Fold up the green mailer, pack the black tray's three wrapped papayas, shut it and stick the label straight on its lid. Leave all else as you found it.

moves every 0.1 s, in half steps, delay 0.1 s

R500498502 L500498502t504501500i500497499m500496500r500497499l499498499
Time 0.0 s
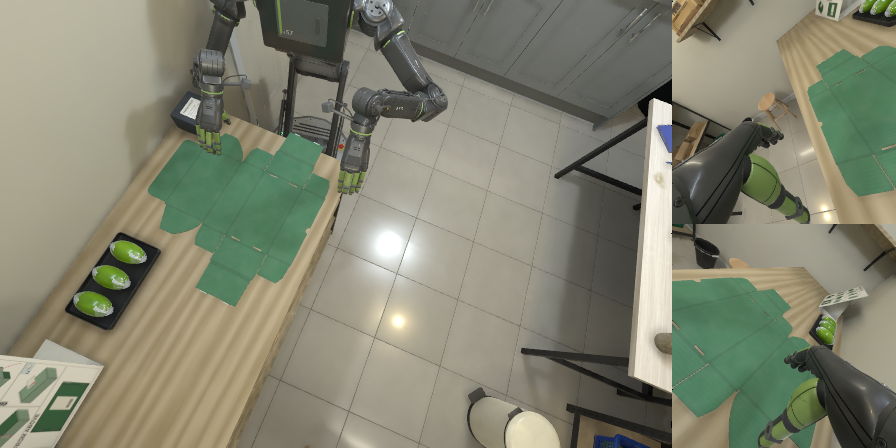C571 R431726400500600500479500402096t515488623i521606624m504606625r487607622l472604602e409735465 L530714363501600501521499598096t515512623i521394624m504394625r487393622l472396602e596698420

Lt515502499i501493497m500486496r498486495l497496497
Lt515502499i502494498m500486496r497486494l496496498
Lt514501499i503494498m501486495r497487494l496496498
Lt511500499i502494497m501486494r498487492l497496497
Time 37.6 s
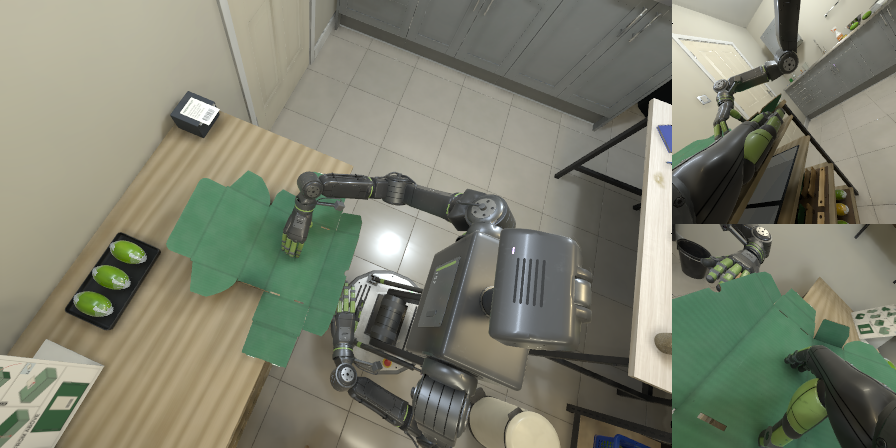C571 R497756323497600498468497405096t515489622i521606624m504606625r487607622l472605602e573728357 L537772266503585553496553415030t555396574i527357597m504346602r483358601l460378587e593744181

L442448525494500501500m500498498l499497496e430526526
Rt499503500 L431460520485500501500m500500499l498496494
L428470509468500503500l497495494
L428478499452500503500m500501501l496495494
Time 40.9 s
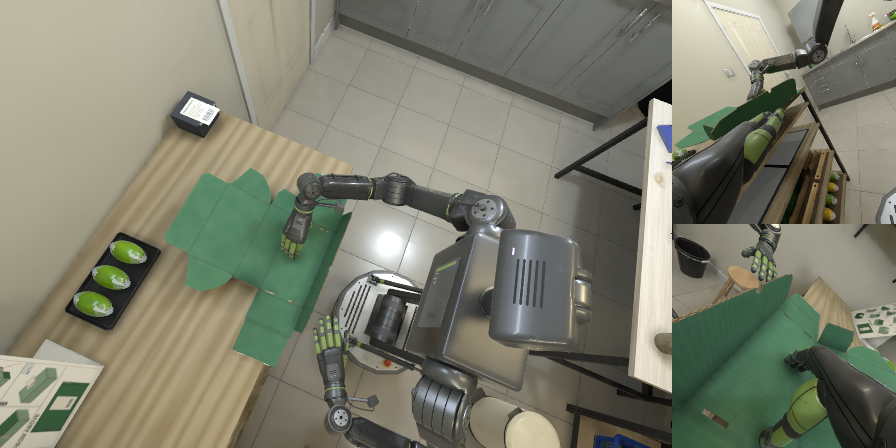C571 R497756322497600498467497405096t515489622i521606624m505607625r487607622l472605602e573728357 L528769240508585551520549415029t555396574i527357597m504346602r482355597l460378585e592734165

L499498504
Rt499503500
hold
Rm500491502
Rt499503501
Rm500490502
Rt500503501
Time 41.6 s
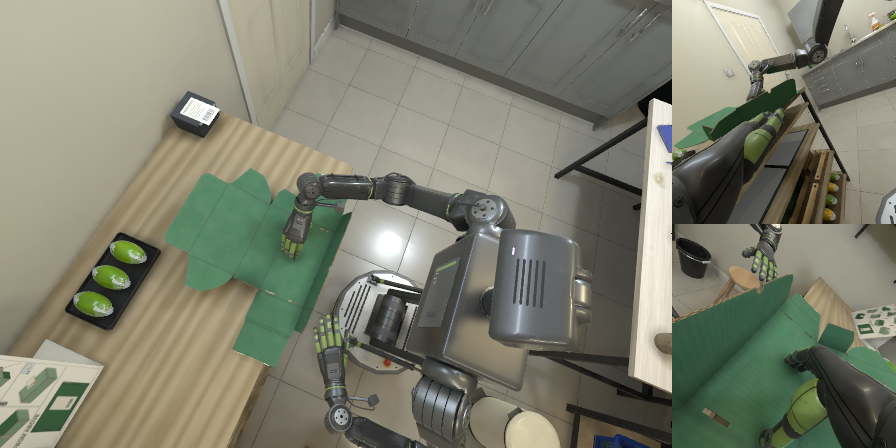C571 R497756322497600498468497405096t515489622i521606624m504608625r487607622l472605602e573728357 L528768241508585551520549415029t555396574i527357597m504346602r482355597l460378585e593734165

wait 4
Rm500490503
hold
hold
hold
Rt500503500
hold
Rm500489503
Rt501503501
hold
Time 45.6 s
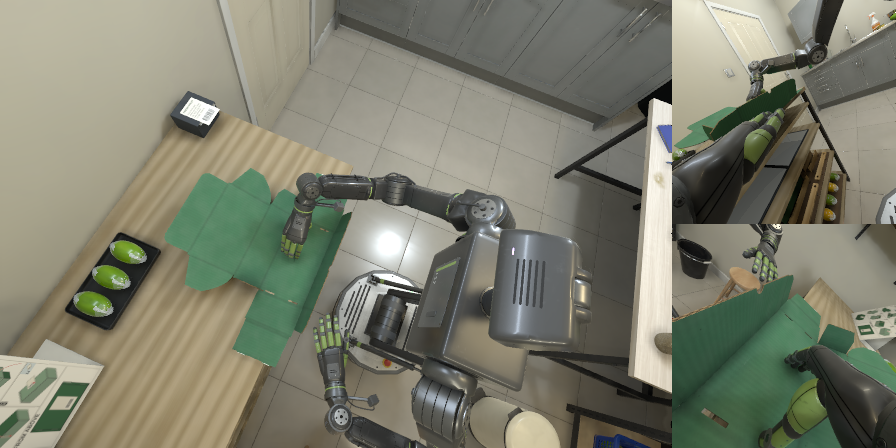C571 R497756322497600498469497405096t515488622i521606624m504606625r487607622l472605602e573728357 L528768241508585551520549415029t555396574i527357597m504346602r482355597l460378585e593734165

L463494501500506500500
Rm500489503 L440490500500510500500
L431488496498512500500
L430486491494510499500
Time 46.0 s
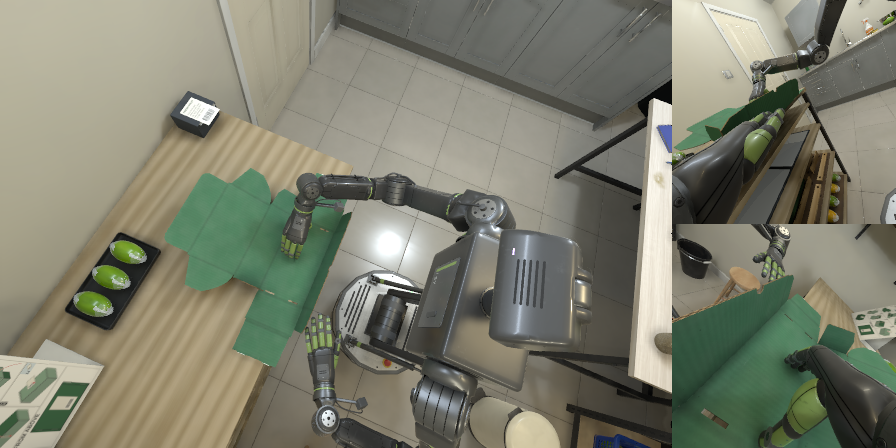C571 R497756322497600498469497405096t515488622i521606624m504606625r487607622l472605602e573728357 L518767240511586551515549414029t555396574i527357597m504346602r482355597l460378585e579736164

L431484485492506500500
L435484488490506500500
L436484501488506499500
L435482513486508499500
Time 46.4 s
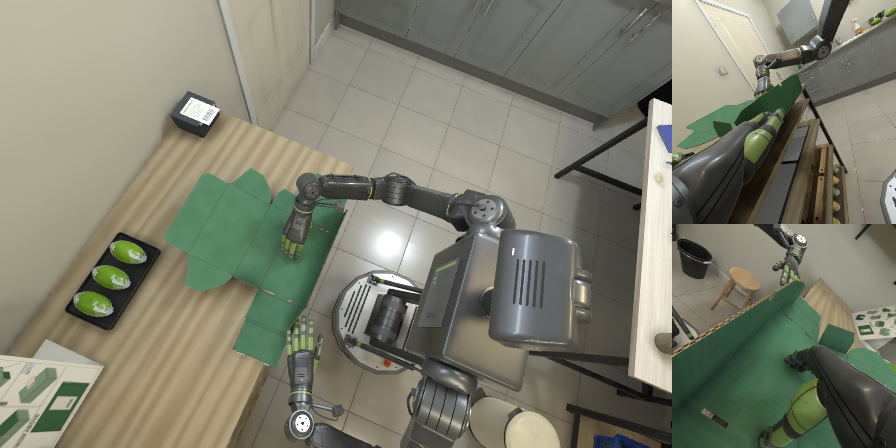C571 R497756322497600498469497405096t515488622i521606624m504606625r487607622l472605602e573728357 L506764237514588545510544411029t555396574i527357597m504346602r484356598l460378585e567735163

L435480521485512501500
L443478533483518502500r497499499
L454478546483528502500r499500500
Rm499489503 L466474556479534503500m497499498
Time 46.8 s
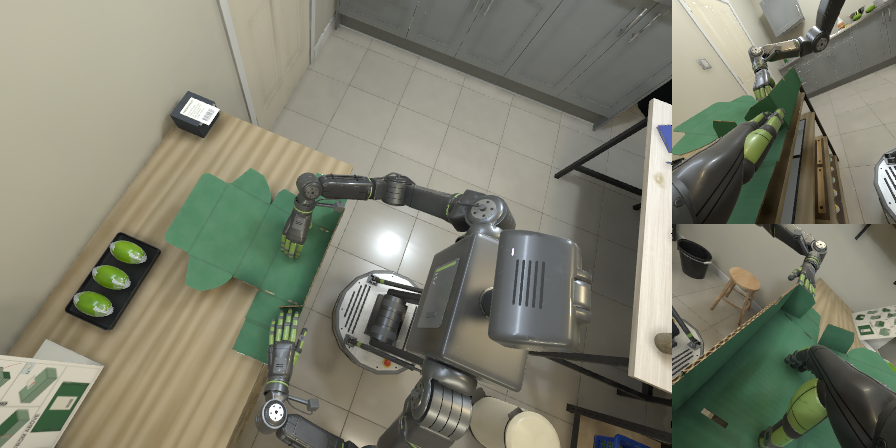C571 R497756322497600498469497405096t516488622i521606624m504606625r487607622l472605602e573728357 L493760242518593532499533406029t555396574i527357597m506348603r481355597l460378585e547733166

L477470562472538506500m498498498r501500500
Rt501504501 L490472559467538510500m498498498
L508478551468536513500m500499500
L524490539474530512500m501501501
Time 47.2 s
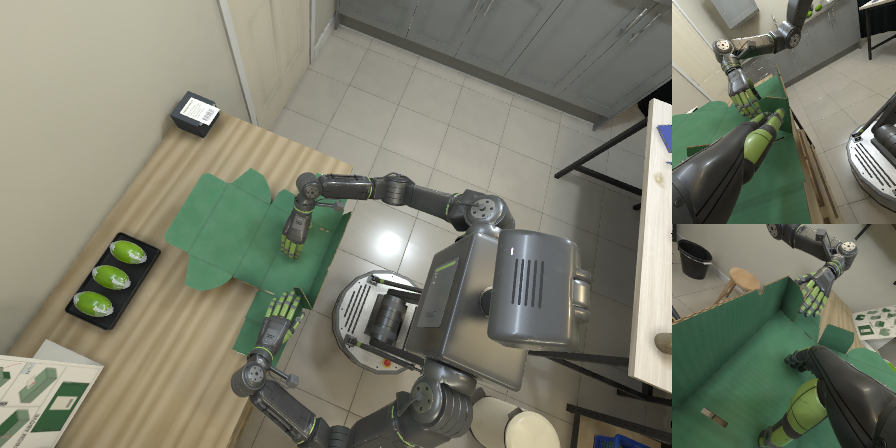C571 R497756322497600498469497405096t516489622i521606624m504606626r487607622l472605602e573728357 L489755252519598507470512405030t555396574i526357597m503346601r482355597l460378585e525729178

L535504527481524512500
Rt500503500 L536510515488518507500i501499499
L521506507493508504500
Rm499488502 L505502503498502501500
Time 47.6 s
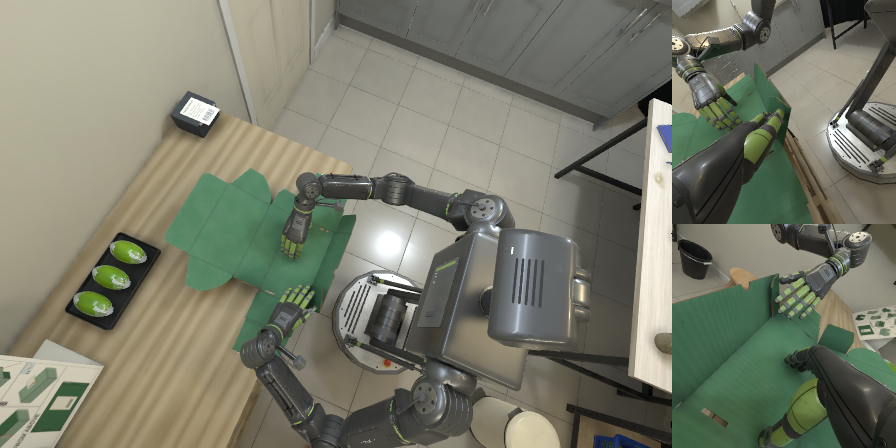C571 R497756322497600498469497405096t516489622i521606624m504607626r487607622l472605602e573728357 L496756256511599491455497411030t555396574i526356596m504347602r482355597l460378585e520728185

Rt500503501
L504488501
L513456497i501501501
L517424490
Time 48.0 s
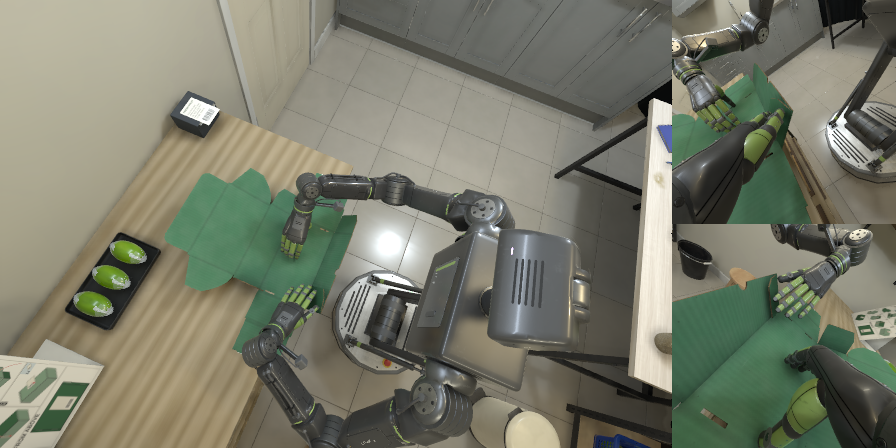C571 R497756322497600498469497405096t516488622i521606624m504606625r487607622l472605602e573728357 L497752256511599492455498411030t555396574i526356596m504347602r482355597l460378585e519727184

Rm498489502 L513404480e473454475
L506408483500492500500e471438460
Rt500504501 L508440502501470502500e489454458
L512470519503454505500e510484465
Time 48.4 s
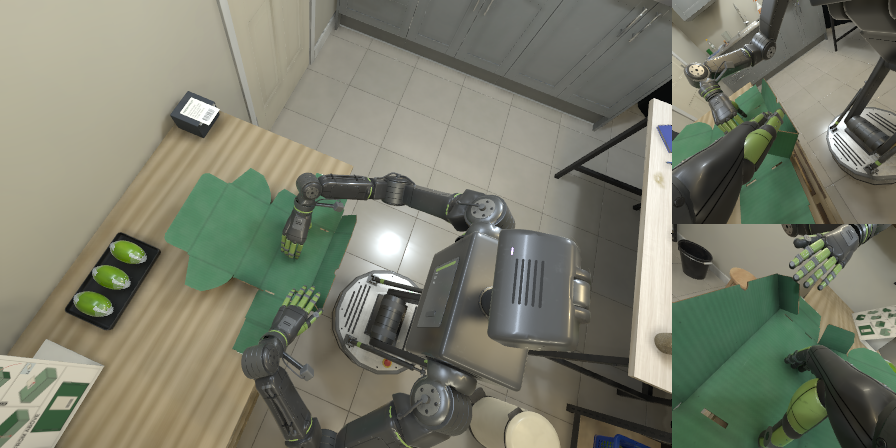C571 R497756322497600498469497405096t515488622i521606624m504606625r487607622l472605602e573728357 L499735253511599492460497409029t555396574i527357597m504347602r482355597l460378585e515718179

L514482528505446505500
L515482532504446507500i499500500
Rm499490503 L514482536502446507500
L513484540501446506500
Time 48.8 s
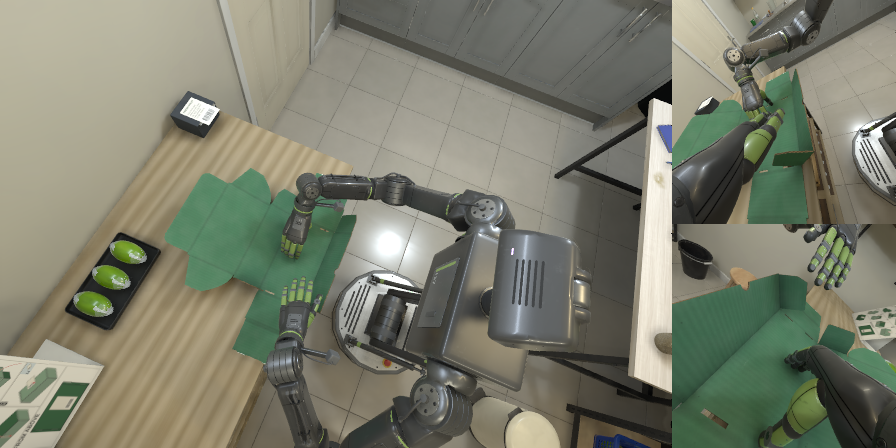C571 R497756322497600498469497405096t515488622i521606624m503606625r487607622l472605602e573728357 L502731260507600499503499400029t555396574i527357597m504347602r482355597l460378585e517717174

L512482542501446506500
L512482544501446506500
L511482548499444506500
L508484543499452506500
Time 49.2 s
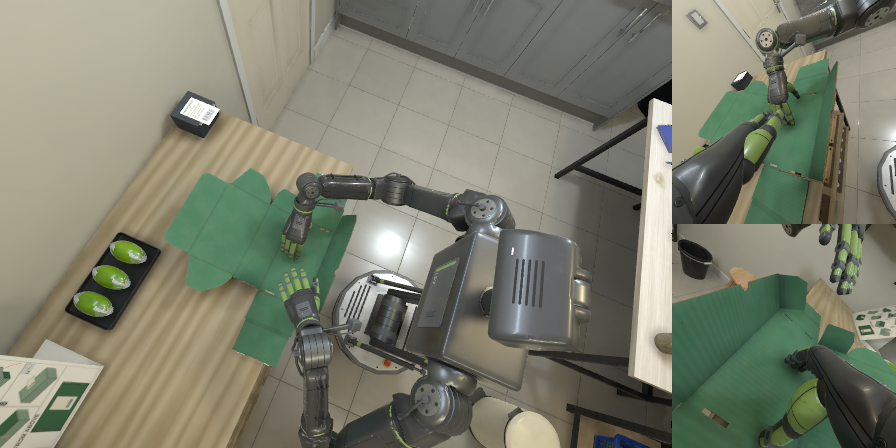C571 R497756322497600498469497405096t515489622i521606624m504607625r487607622l472605602e573728357 L504728267502600500538499407029t555396574i526357597m504347602r482355597l460378585e515718179

L502490525499474504500
Rm500489502
hold
hold
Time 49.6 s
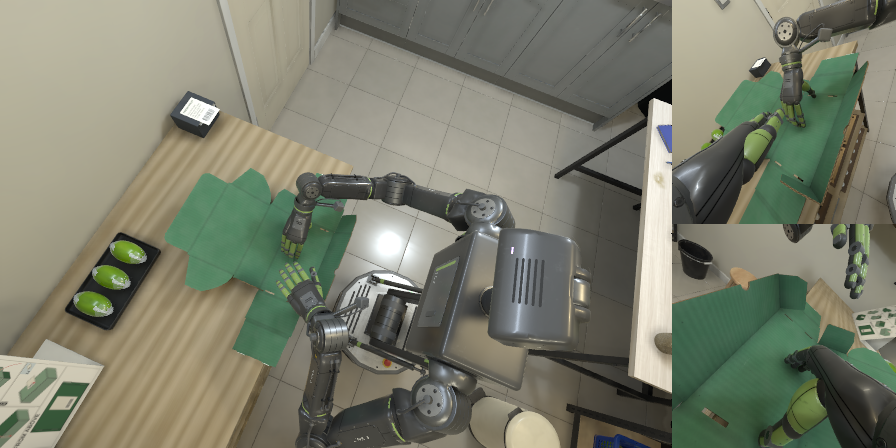C571 R497756322497600498469497405096t515489622i521606624m504607625r487607622l472605602e573728357 L505726272500600500553500415029t555396574i526357597m504347602r482355597l460378585e511720189

hold
hold
L501500502
hold
hold
L500498502
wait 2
Rm499489503
hold
Lt501500500
Rt499503500 Lt512509505i499505506m500503503r500501501
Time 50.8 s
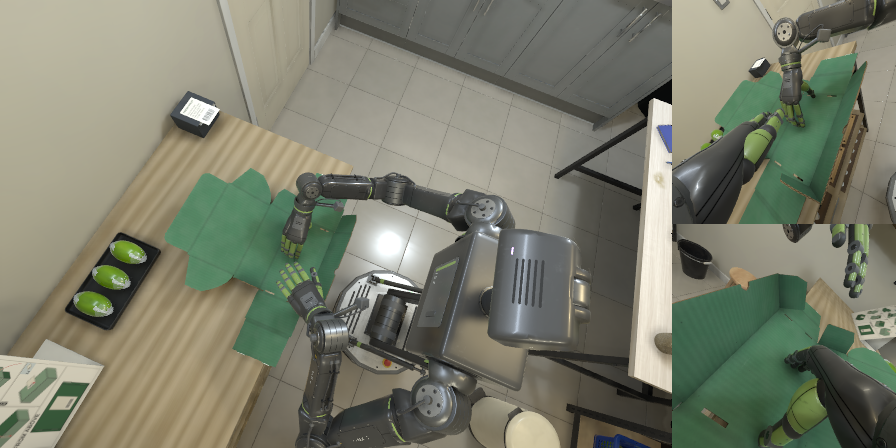C571 R497756322497600498469497405096t515489622i521606624m504607625r487607622l472605602e573728357 L505726272500600500553500415029t556396575i526357597m504347602r482355597l460378585e511720189

Lt523535522i497516516m500514512r501507507l501501502
Lt511565539i496525521m500528519r503515513l504506507
Lt475586544i496531520m499536517r504524517l509513514
Lt445581529m499527511r504528516l510515513
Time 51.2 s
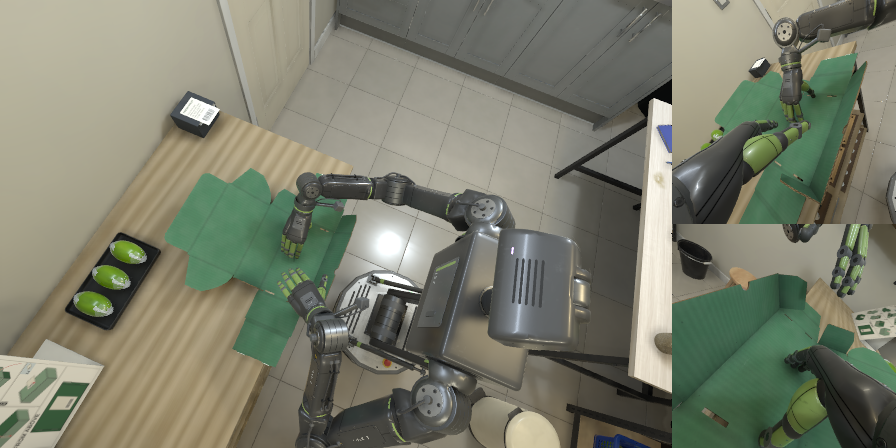C571 R497756322497600498469497405096t515489622i521606624m504607625r487607622l472605602e573728357 L505726272500600500553500415055t575443605i523377615m504368618r484366608l463381590e511720189

Rm499488502 Lt452552510i499512506m500517505l507509508
Lt471527499m500509502r501513505
Lt491512497l502503502
Lt492505499r500503501
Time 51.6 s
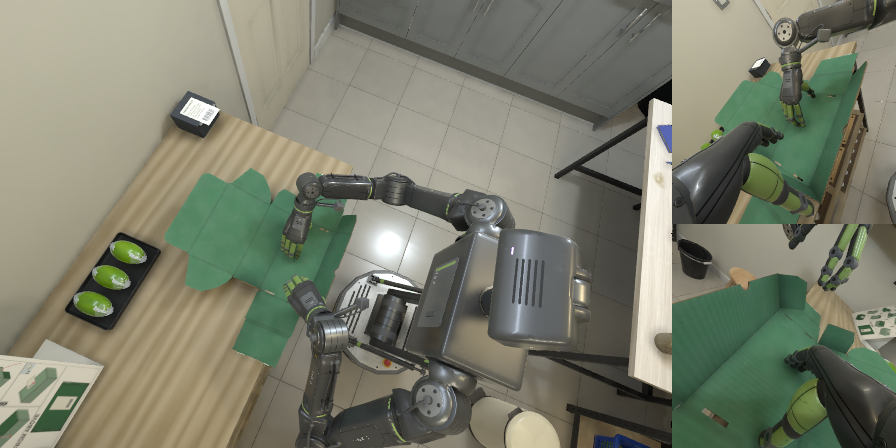C571 R497756322497600498469497405096t515489622i521606624m504607625r487607622l472605602e573728357 L505726272500600500553500415096t521509624i521395624m504392626r487392621l471395601e511720189

hold
Lt496500500
Ll499498499
hold
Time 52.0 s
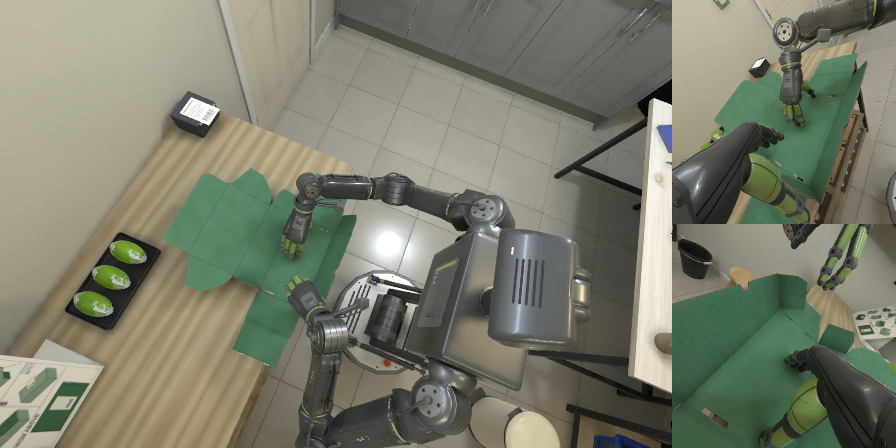C571 R497756322497600498469497405096t515489622i521606624m504607625r487607622l472605602e573728357 L505726272500600500553500415096t515512623i521396625m504393626r487393621l473398603e511720189

hold
hold
hold
Rm499488502
hold
hold
Rm499487503
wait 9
Rt500503501
hold
hold
Rt500504501
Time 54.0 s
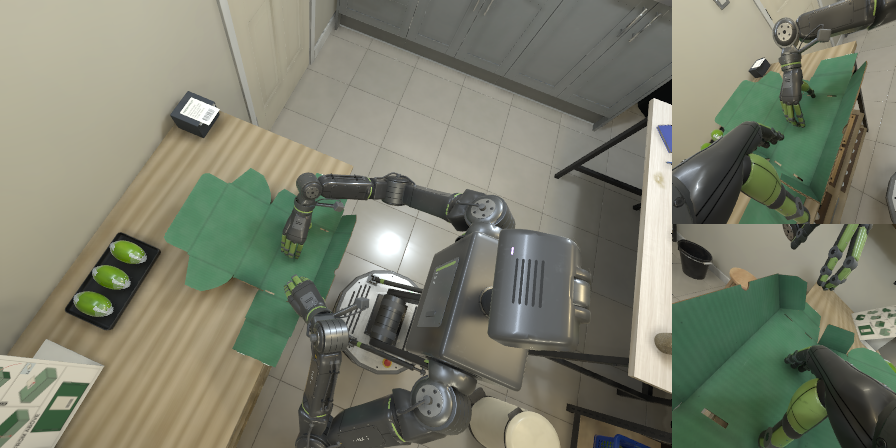C571 R497756322497600498469497405096t515488622i521606624m504606625r487607622l472605602e573728357 L505726272500600500553500415096t515512623i521396625m504393626r487393621l472396602e511720189

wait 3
Rm500487502
hold
hold
L500500502
hold
hold
Rm499487503
hold
hold
L515520516497484497500
L535548535492464492500
L536578538495462497500e511532540
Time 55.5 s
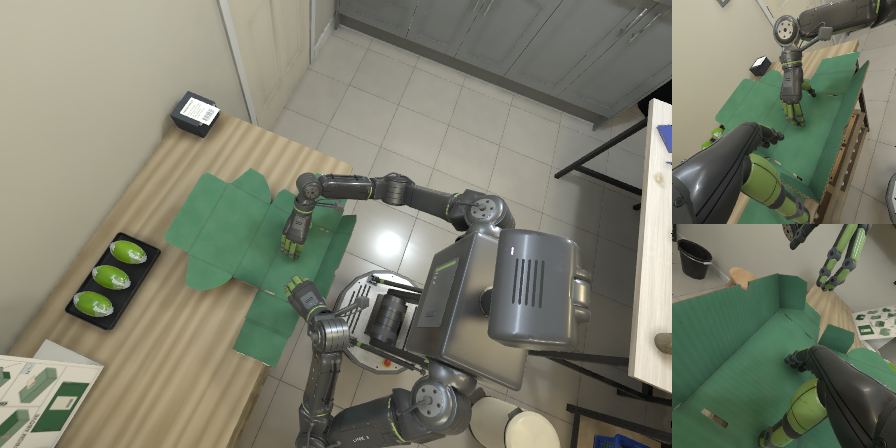C571 R497756322497600498469497405096t515488622i521606624m504606625r487607622l472605602e573728357 L508729273502600498559498420096t515512623i521396625m504393626r487393621l472396602e512723195

L518598527503474505500e532532487
L490588522506484508500
L467562527505488503500
L455544532502488500500
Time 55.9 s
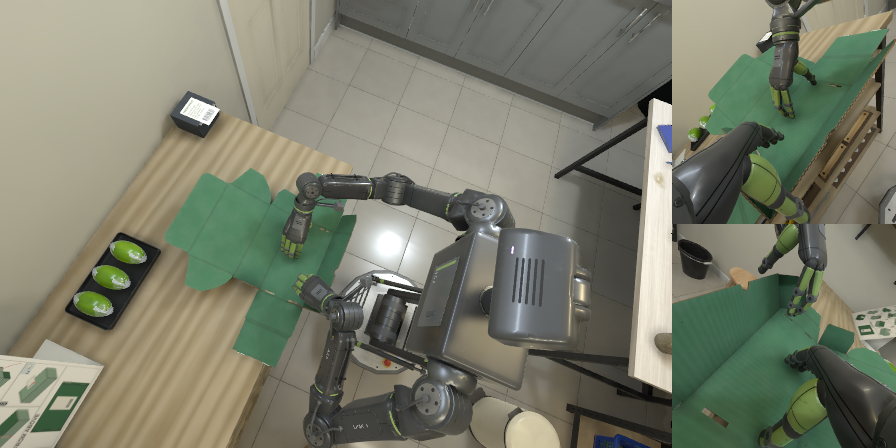C571 R497756322497600498469497405096t515489622i521606624m504607625r487607622l472605602e573728357 L511746279500600499573499431096t515512623i521396625m504393626r487393621l472396602e517728193

L451538533500486500500
Rm500487502 L462538528500488500500e513520522
L477538517
L494538507500496500500t500498501
